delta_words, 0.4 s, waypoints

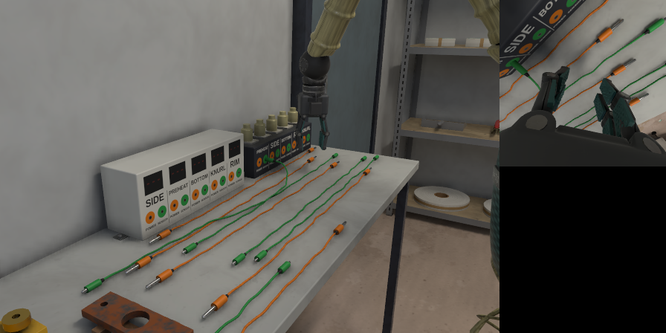R 182 340 1238, 0 100 2, 100 0 5, 56. Camera 433, 0 32 95, 100 1 0

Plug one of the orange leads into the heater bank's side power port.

R right 52 down 1 away 18 cw 29
